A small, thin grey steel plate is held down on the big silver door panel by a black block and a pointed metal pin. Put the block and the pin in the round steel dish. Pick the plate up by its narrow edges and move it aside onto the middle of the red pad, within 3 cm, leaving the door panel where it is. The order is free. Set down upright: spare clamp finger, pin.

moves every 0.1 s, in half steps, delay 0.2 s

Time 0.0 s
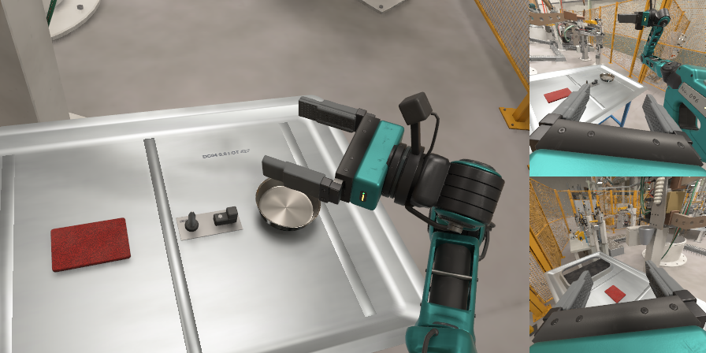C549 R519603356412515544542486590094e601652365 L472640262551513585586503449094e460692173

hold
R500510504499504497500
R498526510495510496500
R496546518491516491500
R497564527488522488496
R495576531487526485500
R495582531487528485500
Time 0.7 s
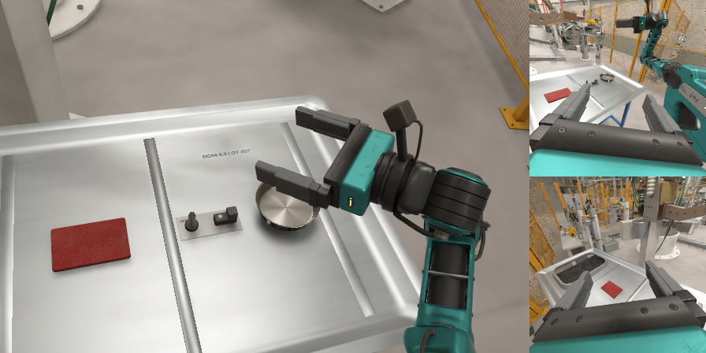C549 R519613360418523553552489585090e598655366 L472640261551513585586503449094e460692173

R496586533487530485500
R495592535485530485496
R495596535484530486500e503514497
R497596536485528489500e518508493
R495598535487526490500e523502493
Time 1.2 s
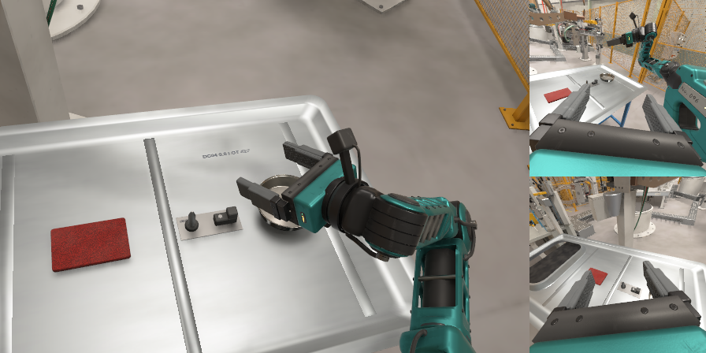C549 R517637369440541569572491569086e598659366 L472640262551513585586503449094e460692173

R495598535487526490496e510510498
R494598534488524493500e501520498
R494598534489522495500e497532497
R494598534488520497500e500530496
R492596534490518498496e503512497
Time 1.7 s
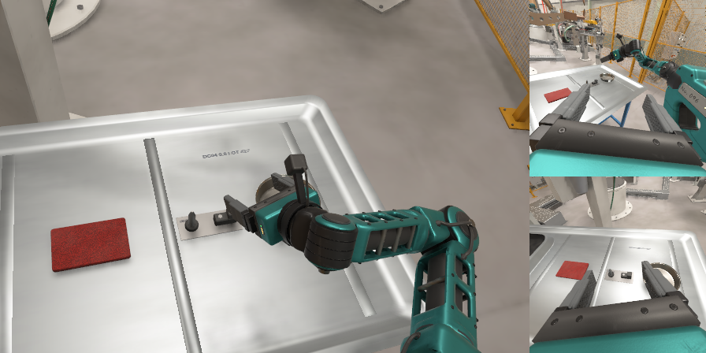C549 R516665379461553575586492551082e600664364 L472640262551513585586503449094e460692173

R490596533491516500500e502516496
R490596533492514503500
R491592531494512504500
R492584529494510504500
R494566524496508505500
